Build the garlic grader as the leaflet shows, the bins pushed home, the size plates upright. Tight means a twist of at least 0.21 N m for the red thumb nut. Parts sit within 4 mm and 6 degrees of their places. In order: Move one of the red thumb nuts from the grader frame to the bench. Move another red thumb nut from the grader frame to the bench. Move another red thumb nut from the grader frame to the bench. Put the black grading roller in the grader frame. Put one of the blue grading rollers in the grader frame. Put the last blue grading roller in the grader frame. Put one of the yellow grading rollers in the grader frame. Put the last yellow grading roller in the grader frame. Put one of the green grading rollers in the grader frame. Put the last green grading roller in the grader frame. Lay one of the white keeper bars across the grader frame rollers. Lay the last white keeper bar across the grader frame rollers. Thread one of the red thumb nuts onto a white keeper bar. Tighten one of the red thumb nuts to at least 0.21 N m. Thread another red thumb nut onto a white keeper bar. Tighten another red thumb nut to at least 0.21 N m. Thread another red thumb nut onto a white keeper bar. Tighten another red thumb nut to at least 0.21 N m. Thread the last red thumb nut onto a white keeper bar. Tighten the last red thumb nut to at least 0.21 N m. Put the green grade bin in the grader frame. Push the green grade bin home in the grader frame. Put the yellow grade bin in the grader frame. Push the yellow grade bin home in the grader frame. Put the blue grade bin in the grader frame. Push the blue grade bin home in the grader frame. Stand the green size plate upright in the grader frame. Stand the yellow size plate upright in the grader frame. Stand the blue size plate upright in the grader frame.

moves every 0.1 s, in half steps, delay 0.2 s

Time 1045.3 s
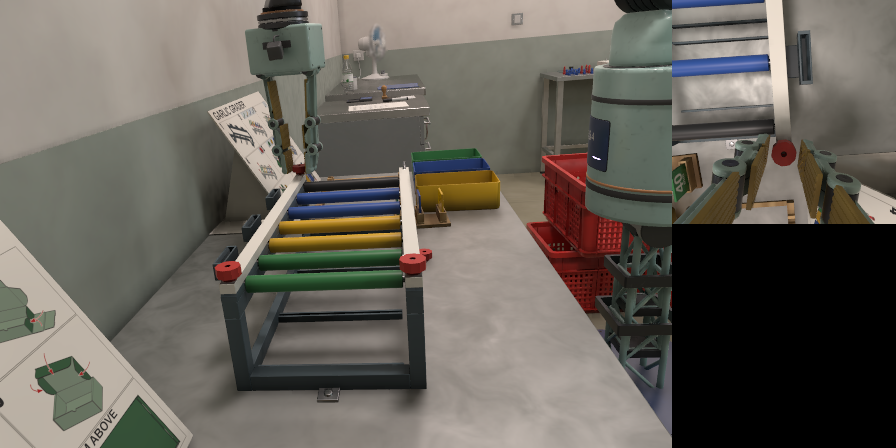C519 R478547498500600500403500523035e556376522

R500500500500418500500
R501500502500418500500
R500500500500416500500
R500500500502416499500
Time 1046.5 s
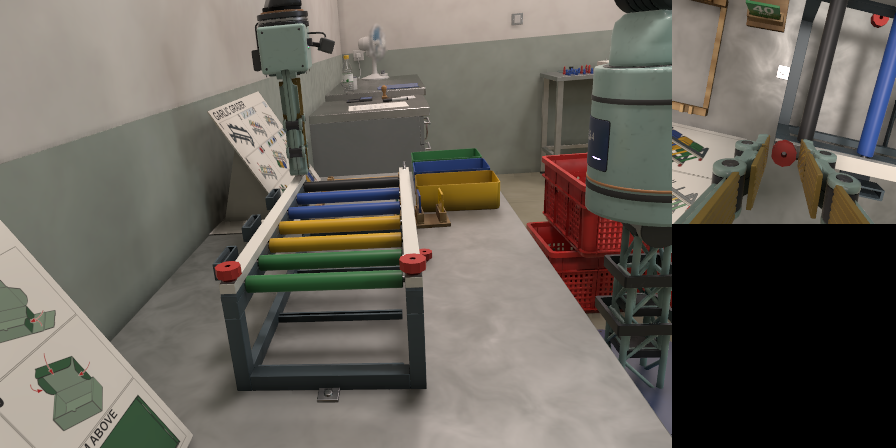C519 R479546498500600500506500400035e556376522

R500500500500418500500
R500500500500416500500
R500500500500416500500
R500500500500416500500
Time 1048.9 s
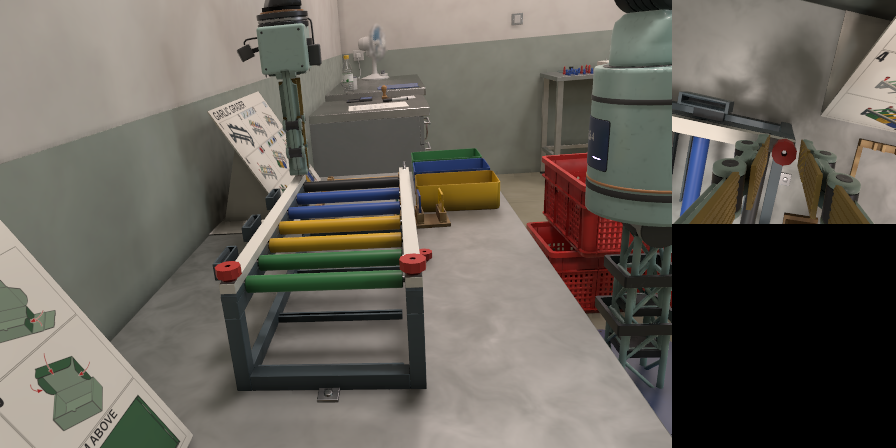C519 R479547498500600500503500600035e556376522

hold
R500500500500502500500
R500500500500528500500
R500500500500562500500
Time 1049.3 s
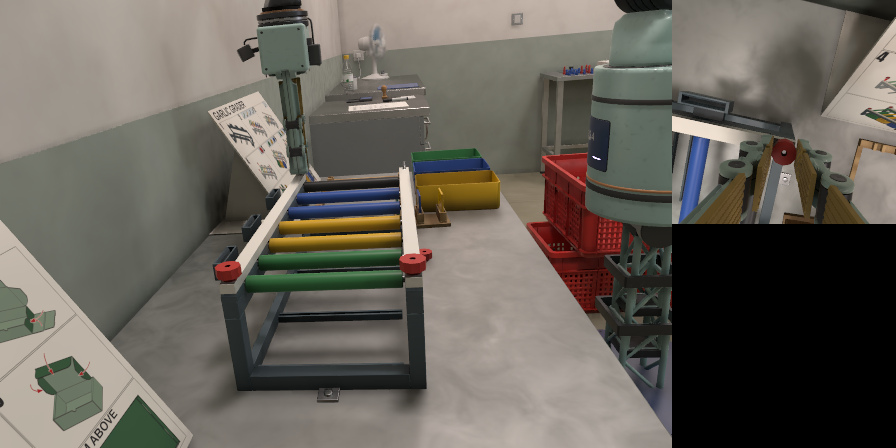C519 R479547498500600500502500600026e556376522

R500500500500580500500
R500500500500582500500
R500500500500582500500
R500500500500584500500
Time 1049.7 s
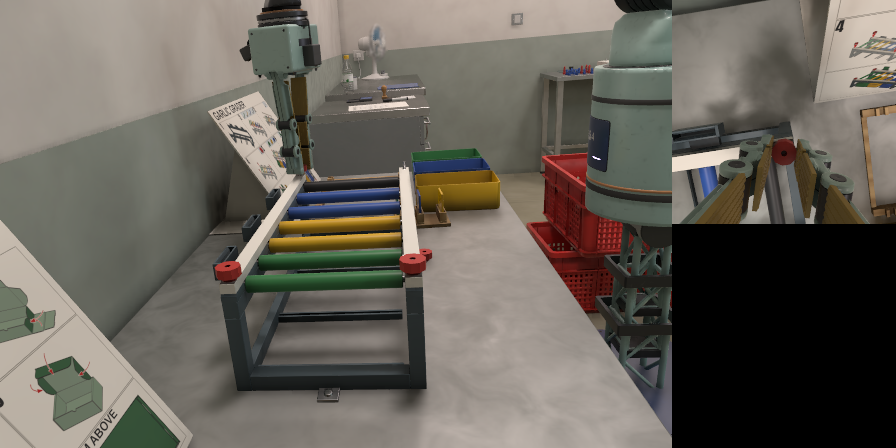C519 R479547498500600500546500589026e556376522

R500500500500584500500
R500500500500584500500
R501500502500584500500
R501500502500582500500
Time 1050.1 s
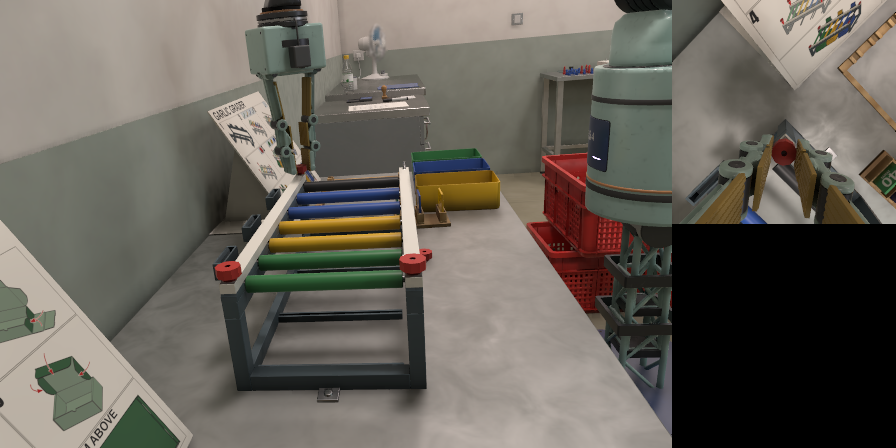C519 R479547498500600500589500546026e556376522

R501500502500582500500
R501500502500584500500
R501500502500584500500
R501500502500584500500
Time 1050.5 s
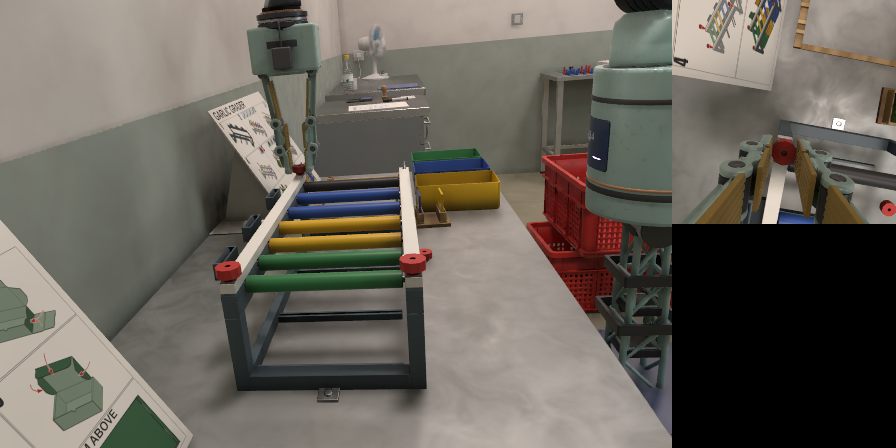C519 R478547498500600500599500486026e556376522

R501500502502582499500
R501500502502584499500
R503500501500584500500
R503500501500582500500
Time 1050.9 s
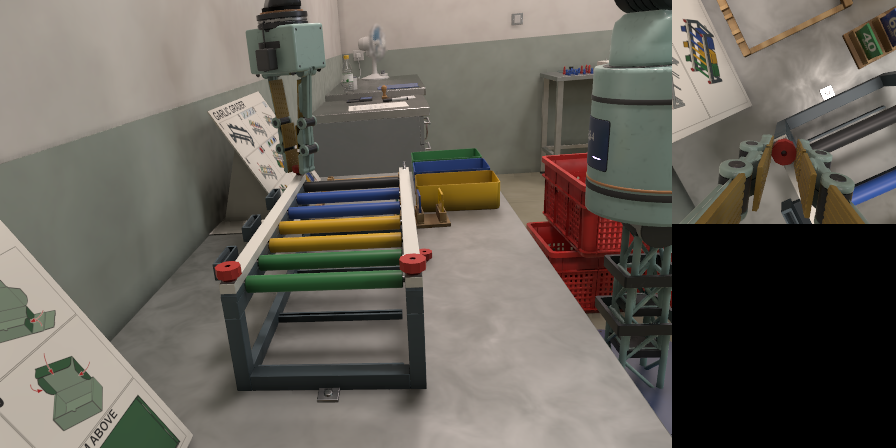C519 R478547498500600500572500431026e555376522

R503500501500582500500
R503500501502584499500
R503500501500584500500
R503500501499584498500
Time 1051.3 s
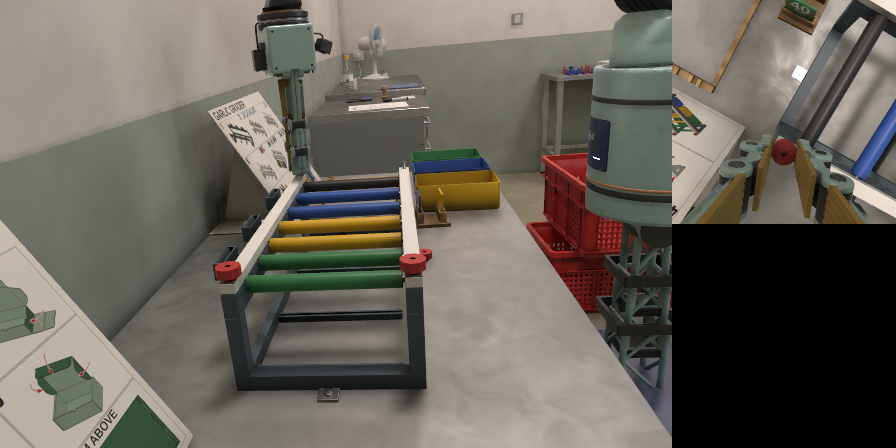C519 R478547498499600500519500402026e556375522

R503500501499584498500
R503500501499582498500
R502500499500582500500
R502500499500584500500
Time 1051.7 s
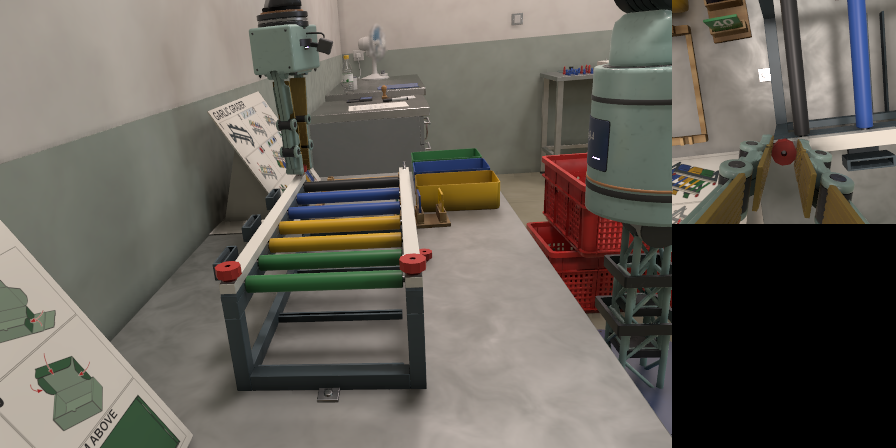C519 R478547499500600500458500409026e556376522

R502500499500584500500
R502500499499584498500
R502500499499582498500
R502500499500584500500
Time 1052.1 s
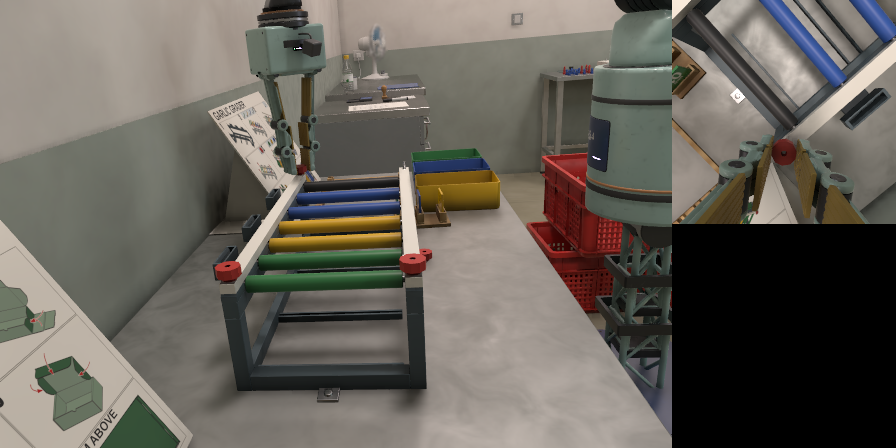C519 R478547499500600500413500450026e556376522

R502500499500584500500
R502500499500584500500
R502500499498582501500
R502500499500582500500
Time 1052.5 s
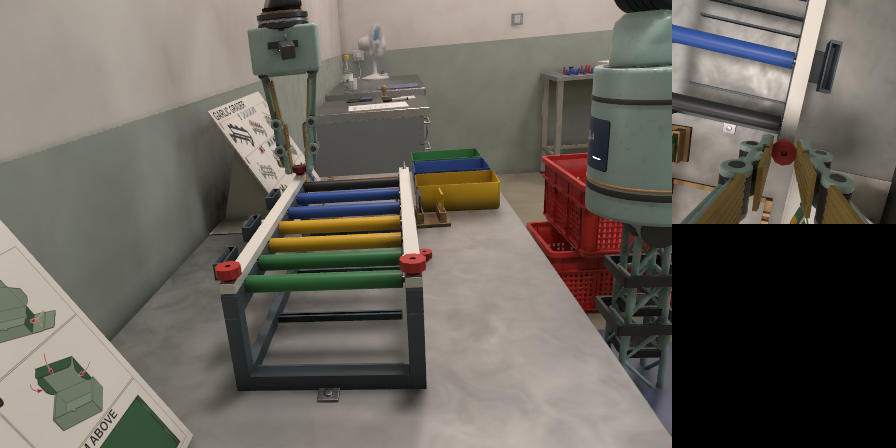C519 R479547499500600501401500510026e556376522

R500500500500582500500
R500500500500578500500
R500500500498572501510
R500500500500548500508
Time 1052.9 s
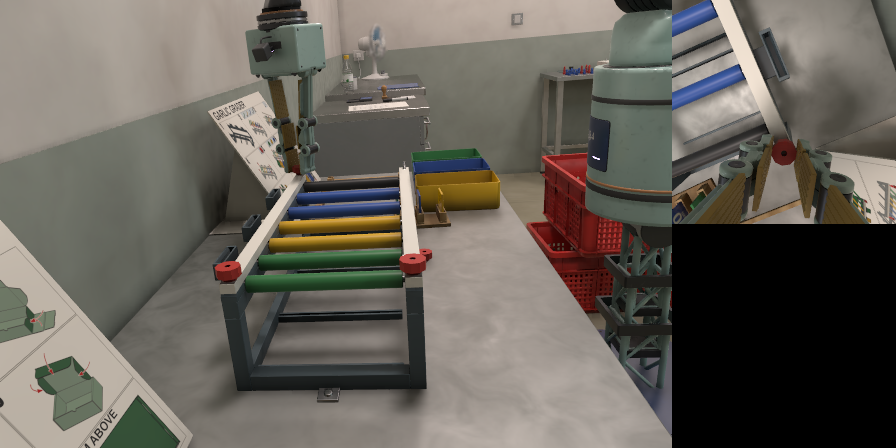C519 R479547499500600501424500565026e555376522

R500500500500520500500
hold
hold
R500500500500474500500
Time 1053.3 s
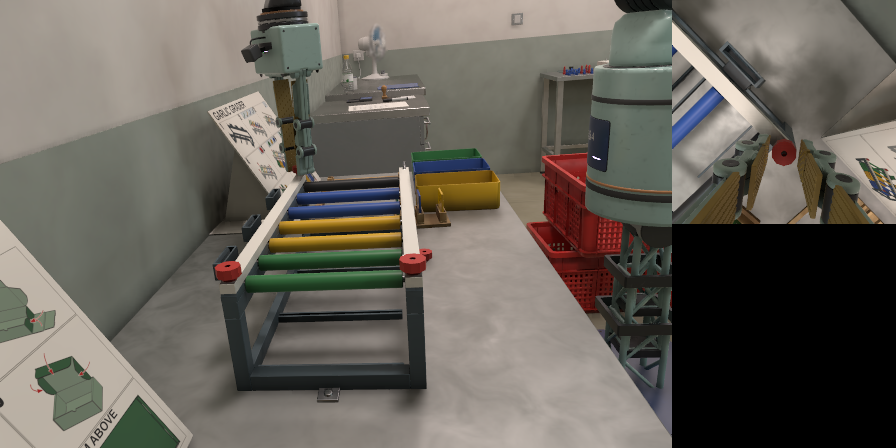C519 R479547498500600500446500584034e555376522

R500500500500442500500
R500500500500422500500
R500500500500416500500
R500500500500416500500
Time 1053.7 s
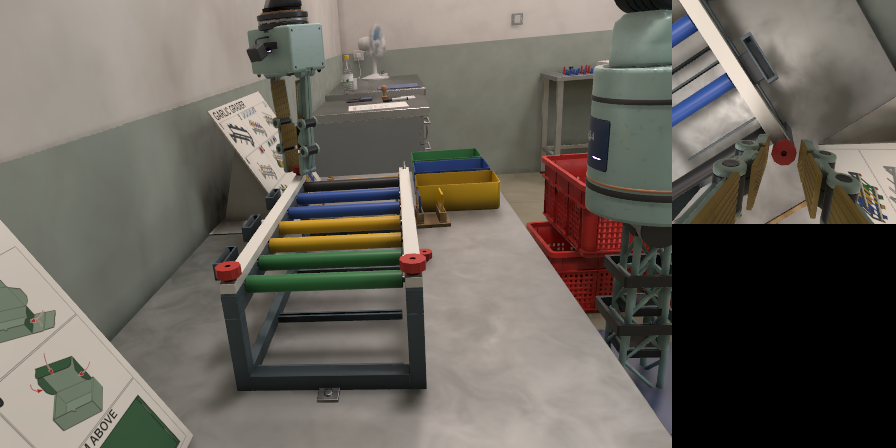C519 R479547499500600500426500567034e555376522

R500500500500416500500
R500500500500416500500
R500500500500418500500
R500500500500418500500
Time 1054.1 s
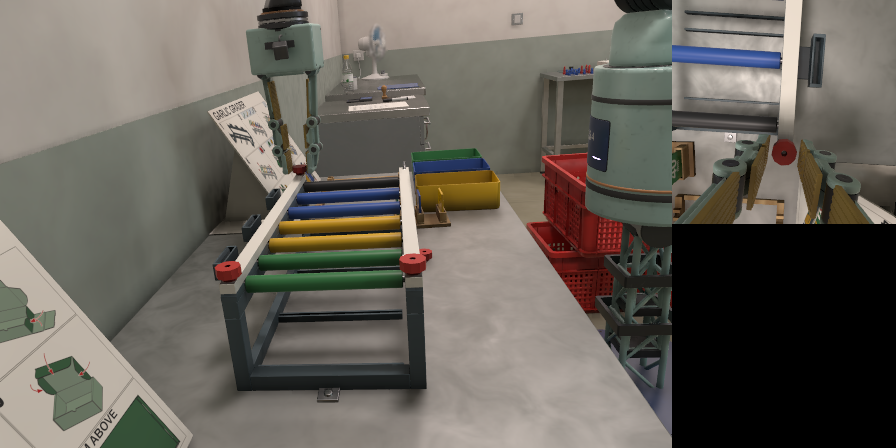C519 R479547499500600500401500510034e556376522

R500500500500416500500
R500500500500416500500
R500500500500416500500
R500500500500418500500
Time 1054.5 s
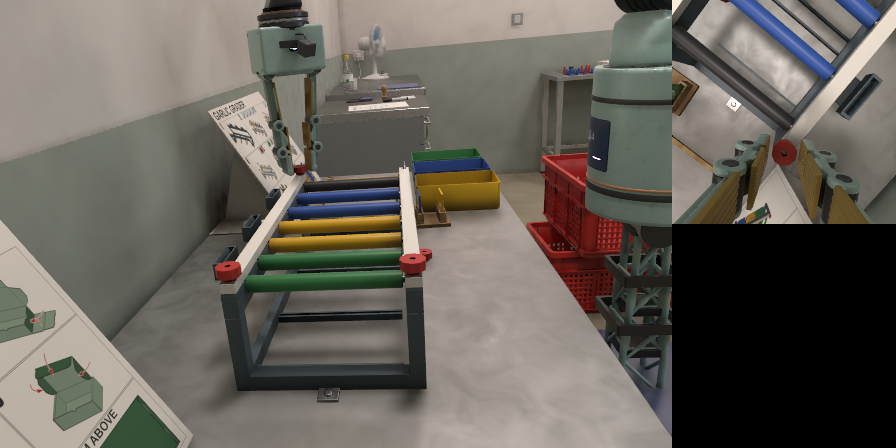C519 R479547499500600500413500450034e556376522

R500500500500418500500
R500500500500418500500
R500500500500416500500
R500500500500416500500
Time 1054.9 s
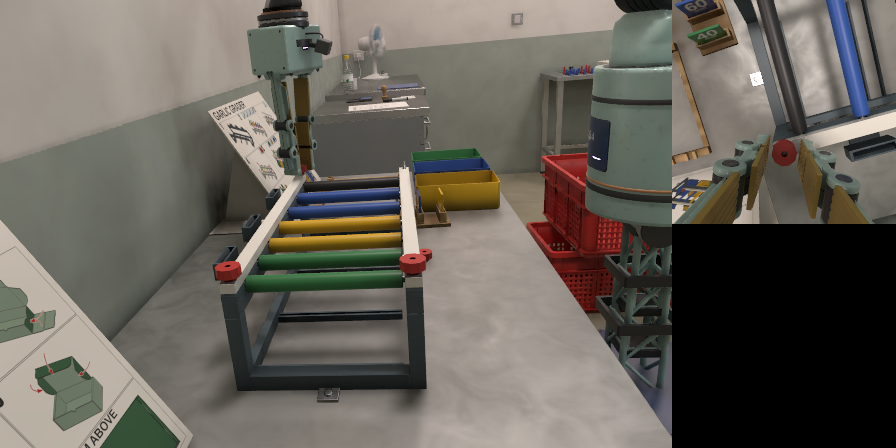C519 R479547499500600500458500409034e556376522

R500500500500416500500
R500500500500418500500
R500500500500418500500
R500500500500416500500
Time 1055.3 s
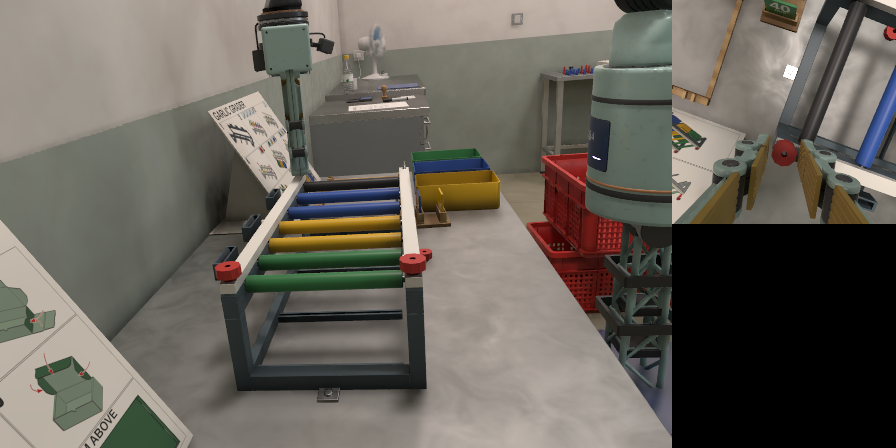C519 R479547499500600500519500402034e556376522

R500500500500416500500
R500500500500418500500
R500500500500418500500
R500500500500418500500
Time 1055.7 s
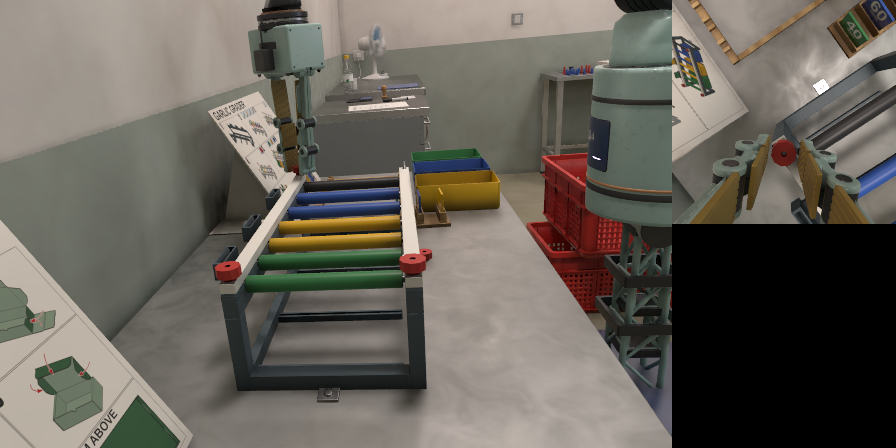C519 R479547498500600500572500431034e555376522

R500500500500416500500
R500500500500416500500
R500500500500418500500
R500500500500418500500
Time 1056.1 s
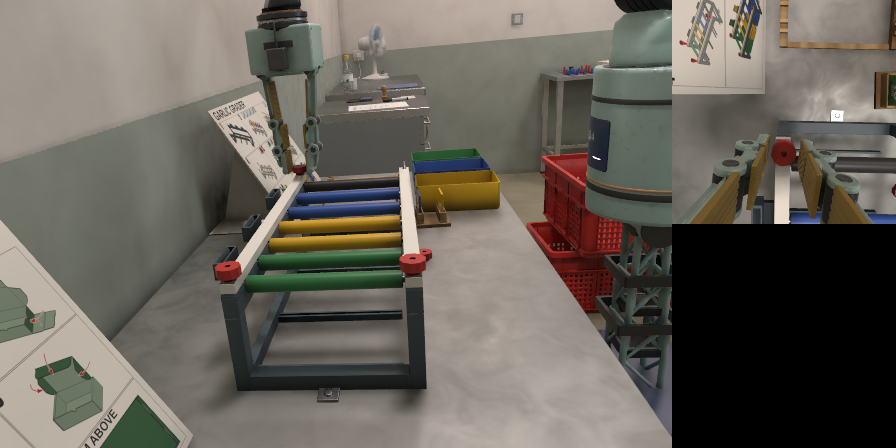C519 R479547499500600500599500486034e555376522

R500500500500416500500
R500500500500416500500
R500500500500418500500
R500500500500418500500
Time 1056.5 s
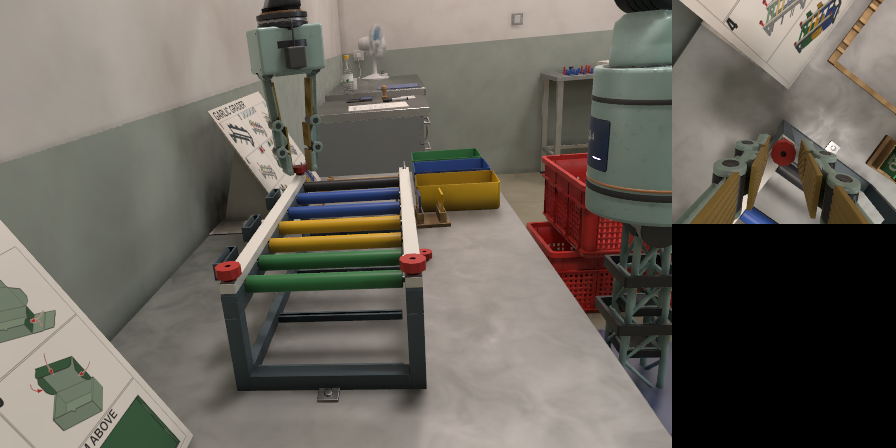C519 R479547499500600500589500546034e555376522

R500500500500416500500
R500500500498416501500
R500500500498422501500
R500500500500430500500
